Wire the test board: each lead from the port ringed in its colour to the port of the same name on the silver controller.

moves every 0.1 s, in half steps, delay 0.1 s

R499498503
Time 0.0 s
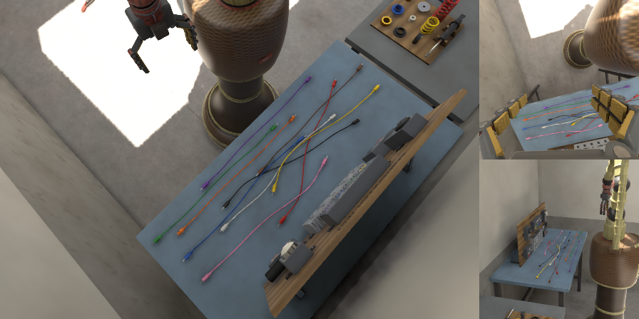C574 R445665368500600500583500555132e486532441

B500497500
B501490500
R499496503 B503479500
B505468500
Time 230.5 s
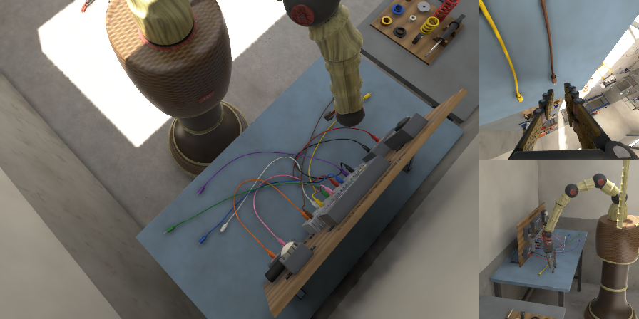C574 R591747392521566572423466554025e528609363

hold
hold
hold
R497512499
R499526498
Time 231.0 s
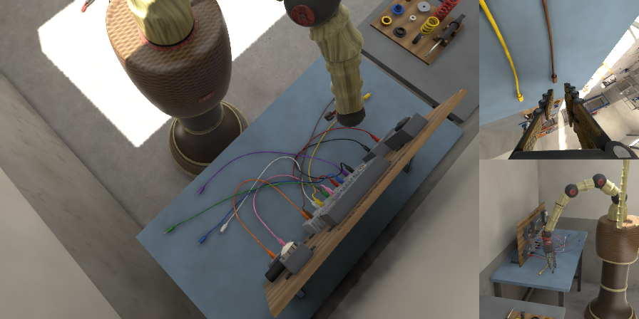C574 R592747392521566572423466554025e528610363

R497534499
R500526500
R497518502
R497512502500500500476
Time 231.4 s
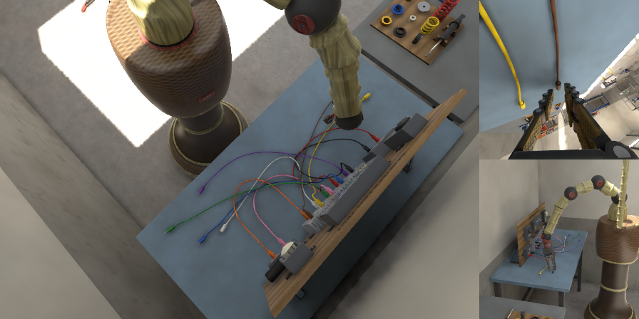C574 R592753391521566572423465554025e529615362

R497506499
R497504499
R496504500
hold
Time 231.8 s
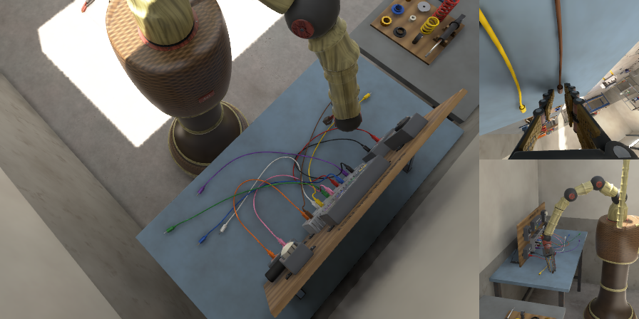C574 R592755391521566572423466554024e529617362

hold
hold
Re496512505
R494496501
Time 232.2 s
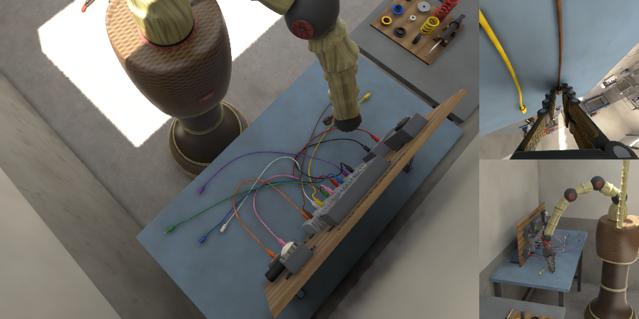C574 R592755391521566572423465554013e529617362

R492478498499506498500
R489456493498512497500
R487436487497524495500
R486434485495532496500
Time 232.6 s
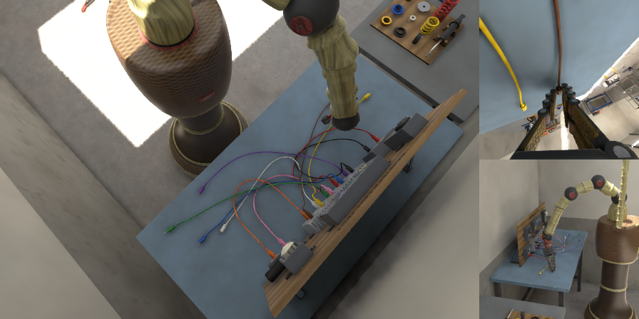C574 R591751390526566570426467559012e526609362

R486436481495536496500
R489438474495538496500e458436512
R493442469495538496500
R495444468493540497500
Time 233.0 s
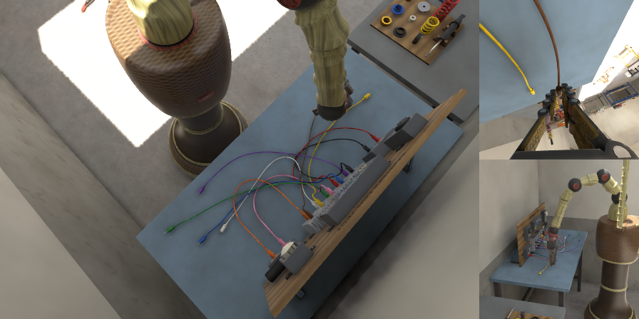C574 R589738386545568558443471577012e517594364

R495446465493538497500
R495446465492538495500
R496446463492538495500
R496448463492540498500
